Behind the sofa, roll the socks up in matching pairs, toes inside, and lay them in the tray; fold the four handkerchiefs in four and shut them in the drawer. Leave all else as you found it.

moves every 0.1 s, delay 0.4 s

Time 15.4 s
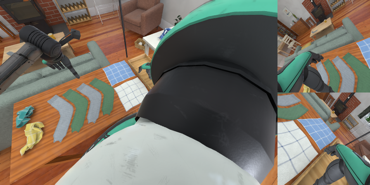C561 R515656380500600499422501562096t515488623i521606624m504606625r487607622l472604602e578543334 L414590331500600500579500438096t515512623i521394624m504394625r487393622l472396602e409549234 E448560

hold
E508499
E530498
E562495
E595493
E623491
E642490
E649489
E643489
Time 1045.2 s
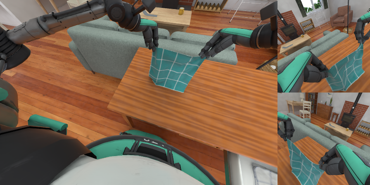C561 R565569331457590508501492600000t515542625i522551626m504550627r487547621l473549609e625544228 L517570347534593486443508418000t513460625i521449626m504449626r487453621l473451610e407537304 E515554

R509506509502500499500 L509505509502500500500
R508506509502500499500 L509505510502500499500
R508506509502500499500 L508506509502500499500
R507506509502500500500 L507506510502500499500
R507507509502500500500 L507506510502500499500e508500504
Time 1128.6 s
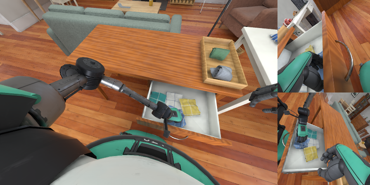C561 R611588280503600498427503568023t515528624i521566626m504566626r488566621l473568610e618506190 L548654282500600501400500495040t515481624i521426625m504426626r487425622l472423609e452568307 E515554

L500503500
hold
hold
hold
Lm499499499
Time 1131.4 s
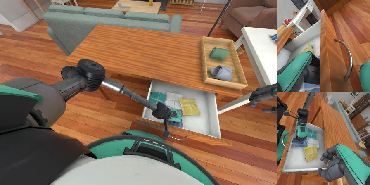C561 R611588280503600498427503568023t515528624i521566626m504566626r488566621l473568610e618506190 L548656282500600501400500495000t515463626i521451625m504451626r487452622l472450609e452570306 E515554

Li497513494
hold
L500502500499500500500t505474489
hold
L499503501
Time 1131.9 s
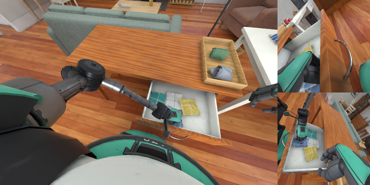C561 R611588280503600498427503568023t515528624i521566626m504566626r488566621l473568610e619506190 L548657282500600501400500495000t513460625i523452625m504451625r487453622l472451609e452570306 E515554

hold
hold
hold
hold
hold
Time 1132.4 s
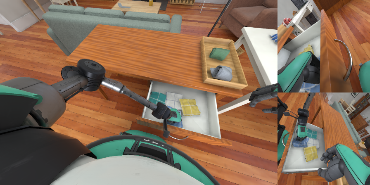C561 R611588280503600498427503568023t515528624i521566626m504566626r488566621l473568610e619506190 L548657282500600500400500495000t511460624i519452625m504451625r487453622l472451609e452570306 E515554

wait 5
L500498501t507475489i500513494m501507497
L499496501t507476490
L499494501
L500493500t505477491i497511495
L500492500t505478491
L500492501t505479491i496509496
L499491501m501508496
L499492500
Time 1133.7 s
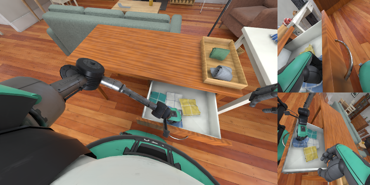C561 R611588280503600498427503568023t515528624i521566626m504566626r488566621l473568610e618506190 L548655282500600500400500495000t512459624i523455624m504450626r487453622l472451609e452569306 E515554

L500495500i500509496
hold
hold
hold
Lt508480492
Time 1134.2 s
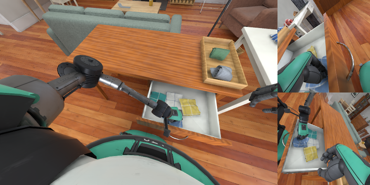C561 R611588280503600498427503568023t515528624i521566626m504566626r488566621l473568610e618506190 L547651282500600500400500495000t509458624i518456623m504449627r487453622l472451609e451567308 E515554

L500498501
L500493501
L500490501
L500489501
L500489501
L500489501
L500489501
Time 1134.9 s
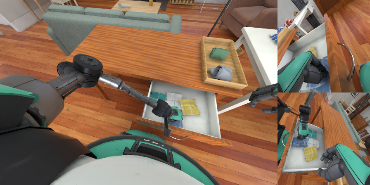C561 R611588280503600498427503568023t515528624i521566626m504566626r488566621l473568610e618506190 L548650282500600500400500495000t509458624i518456623m504449627r487453622l472451609e451566308 E515554

L500489501
L500489501e501491504
L501489502501500500500
L501491501
hold
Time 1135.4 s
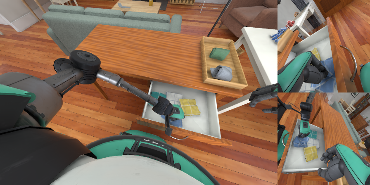C561 R611588280503600498427503568023t515528624i521566626m504566626r488566621l473568610e618506190 L548644283500600500400500495000t509458624i518457623m504449627r487453622l472451609e450563310 E515554

hold
hold
L500491501
L500483502
L501479503
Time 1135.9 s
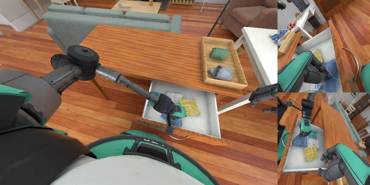C561 R611588280503600498427503568023t515528624i521566626m504566626r488566621l473568610e618506190 L548639283500600501400500495000t509458624i518457623m504449627r487453622l472451609e450560311 E515554

L501479503499500500500
L501479502
L501479503
L501479502e500484505
L500480502
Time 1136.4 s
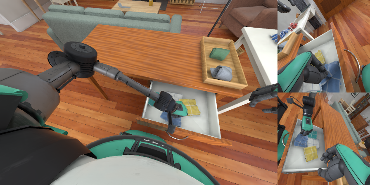C561 R611588280503600498427503568023t515528624i521566626m504566626r488566621l473568610e618506190 L548635284500600501400500495000t509458624i518457623m504449627r487453622l472451609e449557312 E515554

L500479501
L500479502
L500479501
L500479501
L501479501
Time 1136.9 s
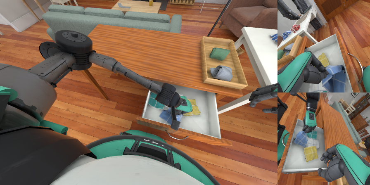C561 R611588280503600498427503568023t515528624i521566626m504566626r488566621l473568610e618506190 L549623285500600500400500495000t509458624i518457623m504449627r487453622l472451609e448549315 E515554

L500479501e500485502
L500479501e500484502
L500479501
L500479500
L500479501
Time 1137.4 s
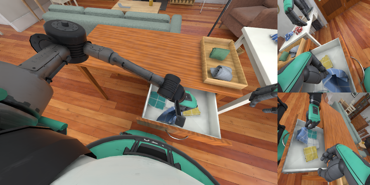C561 R611588280503600498427503568023t515528624i521566626m504566626r488566621l473568610e618506190 L549612286500600500400500495000t509458624i518457623m504449627r487453622l472451609e447543316 E515554

L500479502
L500480501
L501479501
L500479502
L500479503
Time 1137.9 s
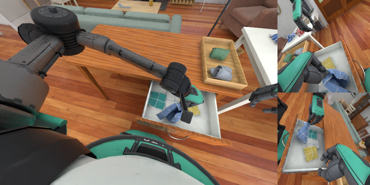C561 R611588280503600498427503568023t515528624i521566626m504566626r488566621l473568610e618506190 L549600287500600500400500495000t509458624i518457623m504449627r487453622l472451609e447536317 E515554

L500480503e498486500
L500479504
L500479504
L499479504
L499480505
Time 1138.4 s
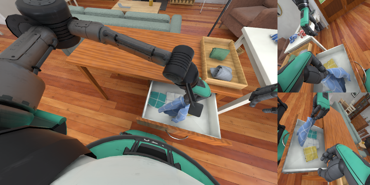C561 R611588280503600498427503568023t515528624i521566626m504566626r488566621l473568610e618506190 L549589288500600500400500494000t509458624i518457623m504449627r487453622l472451609e445530317 E515554

L500480505
L500481504
L500487502
hold
hold
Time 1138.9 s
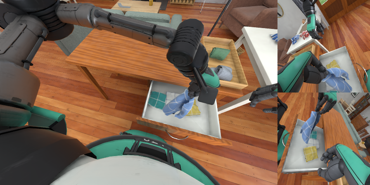C561 R611588280503600498427503568023t515528624i521566626m504566626r488566621l473568610e618506190 L549579289500600500400500495000t509458624i518457623m504449627r487453622l472451609e444524317 E515554

hold
hold
hold
hold
hold
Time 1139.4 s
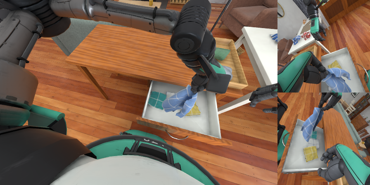C561 R611588280503600498427503568023t515528624i521566626m504566626r488566621l473568610e618506190 L549573291500600500400500494000t509458624i518457623m504449627r487453622l472451609e443522316 E515554

hold
hold
hold
hold
hold
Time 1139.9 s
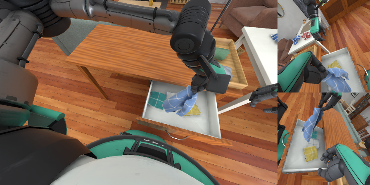C561 R611588280503600498427503568023t515528624i521566626m504566626r488566621l473568610e618506190 L549573291500600500400500494000t509458624i518457623m504449627r487453622l472451609e443522316 E515554

hold
hold
hold
hold
hold
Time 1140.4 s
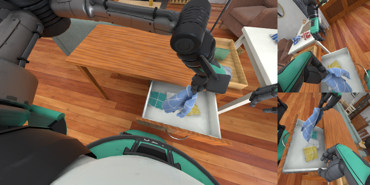C561 R611588280503600498427503568023t515528624i521566626m504566626r488566621l473568610e618506190 L549573291500600500400500495000t509458624i518457623m504449627r487453622l472451609e443522316 E515554

hold
hold
hold
hold
hold
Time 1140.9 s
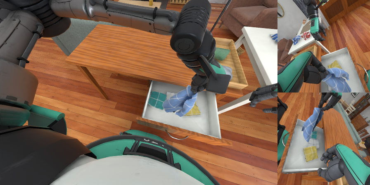C561 R611588280503600498427503568023t515528624i521566626m504566626r488566621l473568610e618506190 L549573291500600500400500495000t509458624i518457623m504449627r487453622l472451609e443522316 E515554

hold
hold
hold
hold
hold
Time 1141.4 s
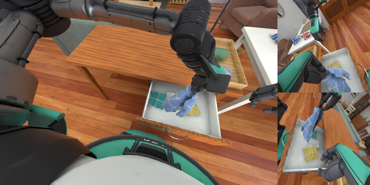C561 R611588280503600498427503568023t515528624i521566626m504566626r488566621l473568610e618506190 L549573291500600500400500494000t509458624i518457623m504449627r487453622l472451609e443522316 E515554

hold
hold
hold
hold
L499498501
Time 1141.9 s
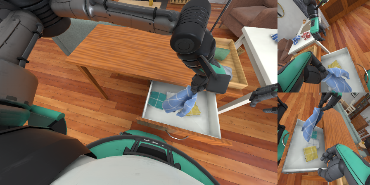C561 R611588280503600498427503568023t515528624i521566626m504566626r488566621l473568610e618506190 L549573291500600500400500494000t509458624i518457623m504449627r487453622l472451609e443522316 E515554

R499499503499502504500 L497487506500499500500
R498498506498505507500 L495475510501497499500e492486497
R498498507498506509500 L494469513501496499500
R497498508498506509500 L494469514500497499500
R496498509497506509500 L494472515500497499500
R495498510497506509500 L494475516500497499500
R495499510498506509500 L493478516500497499500
R494499511498506509500 L493480516500496499500
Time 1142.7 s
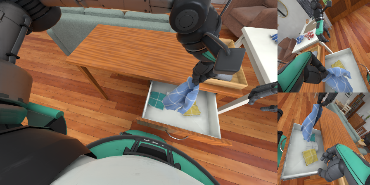C561 R610588282492600495431498573023t515528624i521566626m504566626r488566621l473568610e620508192 L547563295502600500400502491000t509458624i518457623m504449627r487453622l472451609e440518315 E515554

R493499512497507510500 L493484517
R493499512497508512500 L493486518501497500500
R492499514497508512500 L493487520e491494497
R491499515497508512500 L493487521500498499500e492495497
R489500516497508512500 L492488522500498499500e492500498
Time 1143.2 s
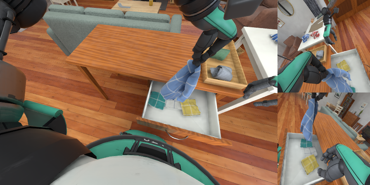C561 R606587287475596492441491580023t515528624i521566626m504566626r488566621l473568610e623514195 L543551304504600500401504485000t509458624i518457623m504449627r487453622l472451609e435515314 E515554

R487500517497508513500 L492490522500497499500e493503499
R486499518497508513500 L492489523e492499498
R486500519497508512500 L491491523501498500500e493500498
R485500519497508512500 L492492522501498500500
R485500519497508512500 L492493522500497499500
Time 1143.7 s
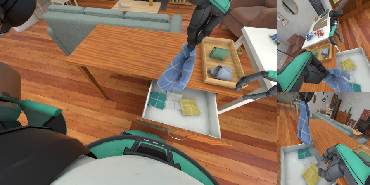C561 R601586294455589491455486588023t515528624i521566626m504566626r488566621l473568610e625523199 L540545313504600501402504481000t509458624i518457623m504449627r487453622l472451609e431514313 E515554

R484501519497508512500 L492495522500497499500
R484501519497509512500 L492496522501498499500
R484501519497509513500 L493497520501498499500
R484501518497508513500 L493498519500498500500
R483502518497508512500 L493500518500498500500
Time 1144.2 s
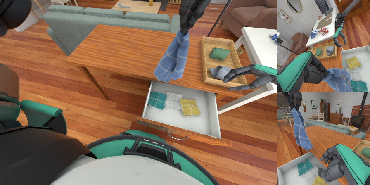C561 R593586304435575494472483594023t515528624i521566626m504566626r488566621l473568610e627534204 L535540326506600501403506477000t509458624i518457623m504449627r487453622l472451609e428515312 E515554

R483502519497509512500 L494500518500498500500
R482503519497509512500 L494500517500498500500
R481504519497508512500 L494499517
R480504519497508512500e494525509 L493499517501498500500
R480503520497508512500e491530508 L494500516501498500500e498498499
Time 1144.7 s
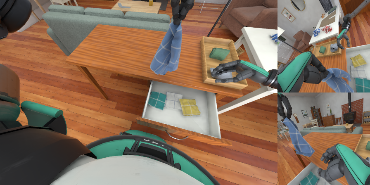C561 R583586314419558501490485598023t515528624i521566626m504566626r488566621l473568610e626543209 L531539336506600502404507473000t509458624i518457623m504449627r487453622l472451609e426516312 E515554

R479504519496508513500e489531508 L494500516500498500500
R479504519497509513500e488527509 L494499515500498500500
R479506520497509512500e489523510 L494499515
R480505519497508511500 L495499514500498500500
R487503512498505507500 L497500508500499500500
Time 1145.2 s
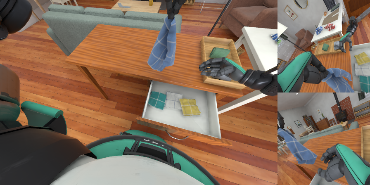C561 R573587325409539510508491599023t515528624i521566626m504566626r488566621l473568610e623556213 L528539345506600503405507470000t509458624i518457623m504449627r487453622l472451609e425517312 E515554

hold
hold
L500499499
hold
hold
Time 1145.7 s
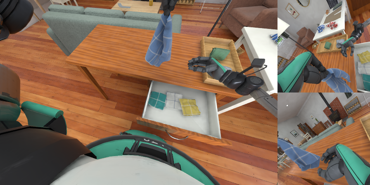C561 R563588335405521521522500598023t515528624i521566626m504566626r488566621l473568610e618567218 L525539353506600502406507468000t509458624i518457623m504449627r487453622l472451609e426517312 E515554

hold
hold
hold
hold
hold
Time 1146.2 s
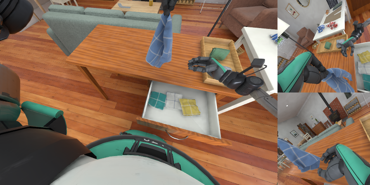C561 R563588335405521522522500598023t515528624i521566626m504566626r488566621l473568610e618567218 L525539353506600503406507468000t509458624i518457623m504449627r487453622l472451609e426517312 E515554

hold
hold
hold
hold
hold
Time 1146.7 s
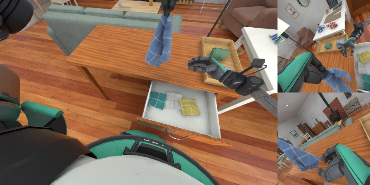C561 R563588335405521522522500598023t515528624i521566626m504566626r488566621l473568610e618567219 L525539353506600503406507468000t509458624i518457623m504449627r487453622l472451609e426517312 E515554

hold
hold
hold
hold
hold
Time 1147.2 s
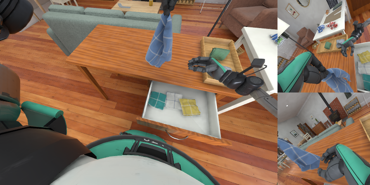C561 R563588335405521522522500598023t515528624i521566626m504566626r488566621l473568610e618567219 L525539353506600503406507468000t509458624i518457623m504449627r487453622l472451609e426517312 E515554

hold
hold
hold
hold
hold
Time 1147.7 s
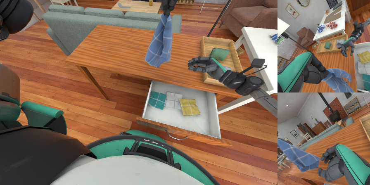C561 R563588335405521522522500598023t515528624i521566626m504566626r488566621l473568610e618567219 L525539353506600503406507468000t509458624i518457623m504449627r487453622l472451609e426517312 E515554

hold
hold
hold
hold
R500500499500503501500l500501500 L500500500500495500500
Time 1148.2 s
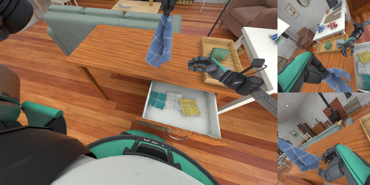C561 R563588335405521522522500598023t515528624i521566626m504566626r488566621l473568610e618567219 L525539353506600503406507468000t509458624i518457623m504449627r487453622l472451609e426517312 E515554

R499499498500505501500t500495500i500505500m500505500r500505500l500505500 L500500500500490500500
R498498497500506501500e499503491 L500499500500487500500
R497498497501506501500 L500499499500487500500
R497499498501506501500 L500500499500487500500
R497498499501506501500 L500500500501487500500
R497498499500506501500 L499500500501488500500
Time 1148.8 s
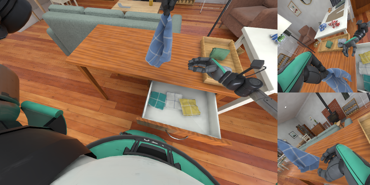C561 R563589335405520524525500597023t515528624i521566626m504566626r488567621l473568610e618567217 L525539353506600503407507463000t509458624i518457623m504449627r487453622l472451609e425516312 E515554

R496499499500506501500 L500499499500488500500
R497499499501506501500 L500499500500487500500
R497499499501506502500 L500500500500487500500e502491498
R496498499500506502500 L500500499500488500500
R496498499500507501500 L500499499500488500500
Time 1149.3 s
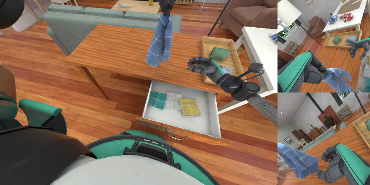C561 R561587334408518536536500593033t515523624i521571626m504571626r488571621l473573610e618567213 L525539353505600505420507441000t509458624i518457623m504448627r487453622l472451609e424513311 E515554

R496499500501507500500 L500500500500488500500
R496499500501506501500 L500500500501487500500
R495499500500506501500 L500500500500487501500
R496499500500506501500 L500500500500488501500
R496498500501506501500 L500499500500488500500
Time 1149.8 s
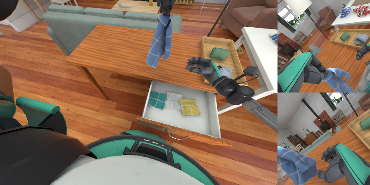C561 R560587334413516546547500588033t515523624i521571626m504571626r488571621l473573610e618567212 L525539352505600505435507424000t509458624i518457623m504448627r487453622l472451609e426510310 E515554

R495499500501506501500 L500499499500487500500
R495499500500506501500 L500499499500487500500
R495498501500506501500 L500500500500488500500
R495498501501506501500 L500500500500488500500e509492499
R494499501501505501500 L500500500500487500500
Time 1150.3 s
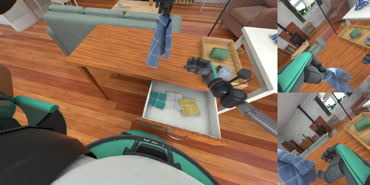C561 R558586335418514556557500582033t515523624i521571626m504571626r488571621l473573610e618567212 L525539353503600506454507411000t509458624i518457623m504448627r487453622l472451609e429507311 E515554

R494499502501505501500 L500499500501487501500
R494499503501506500500 L500500500500488501500
R494498503501506500500 L500499500500488500500
R493498503501506501500 L500500500500487500500
R493498503501506501500 L500500499500487500500
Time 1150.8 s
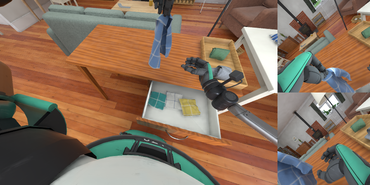C561 R555586336425512565565500576033t515523624i521571626m504571626r488571621l473573610e617570213 L525539353502600507476507403000t509458624i518457623m504448627r487453622l472451609e434504310 E515554

R493498503501506501500 L500499500500488501500
R493498504501506501500 L500499500500488501500
R492499504501506501500 L501500500501487500500
R492499505500506500500 L500500500501487500500e513495498
R492498505500505500500 L500500500500488500500
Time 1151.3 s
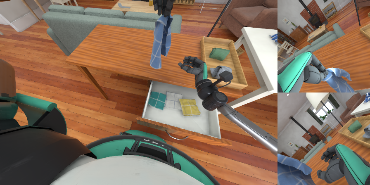C561 R552585338432510573573500568033t515523624i521571626m504571626r488571621l473573610e613575216 L525539353500600507499507400000t509458624i518457623m504448627r487453622l472451609e440502311 E515554

R492498505501505501500 L500499500500488500500
R493499504501505501500e483516504 L500500499500488500500
R495499502501504501500e487512501 L500500499
R498499501e495504500
Re499500500
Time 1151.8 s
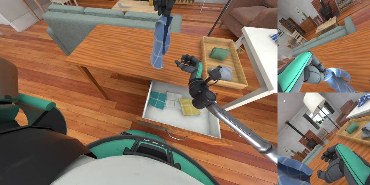C561 R549584340440508580580500560033t515523624i521571626m504571626r488571621l473573610e608581220 L525539353499600507522507403000t509458623i518457623m504448627r487453622l472451609e447500310 E515554

hold
hold
L500500500500499500500
L500499500
hold
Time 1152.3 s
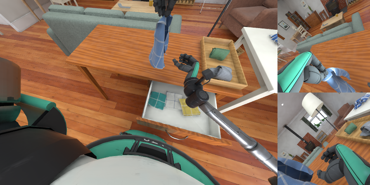C561 R547583342444507583583500556033t515523624i521571626m504571626r488571621l473573610e603585221 L525539353498600507532507406000t509458623i518457623m504448627r487453622l472451609e450500310 E515554

hold
hold
hold
hold
hold
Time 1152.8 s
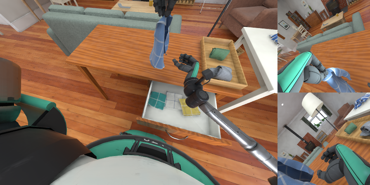C561 R547583342444506583583500556033t515523624i521571626m504571626r488571621l473573610e603585221 L525539353498600507533507406000t509458623i518457623m504448627r487453622l472451609e450500310 E515554

hold
hold
hold
hold
hold
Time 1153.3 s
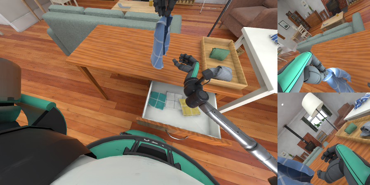C561 R547583342444506583583500556033t515523624i521571626m504571626r488571621l473573610e603585221 L525539353498600507533507406000t509458623i518457623m504448627r487453622l472451609e450500310 E515554

hold
hold
hold
hold
hold
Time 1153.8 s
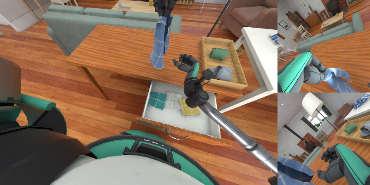C561 R547583342444506583583500556033t515523624i521571626m504571626r488571621l473573610e603585221 L525539353498600507533507406000t509458623i518457623m504448627r487453622l472451609e450500310 E515554

hold
hold
hold
R495498501
R489496503501501500500
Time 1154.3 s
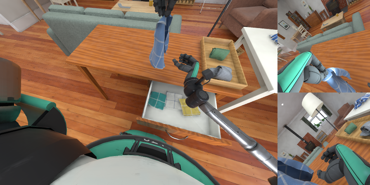C561 R547583342444506583583500556033t515523624i521571626m504571626r488571621l473573610e603585221 L525539353498600507533507406000t509458623i518457623m504448627r487453622l472451609e450500310 E515554

R487496505501502500500
R487497506501502500500
R488497507501502500500
R489498507501502501500
R490498507
R490499507501501500500
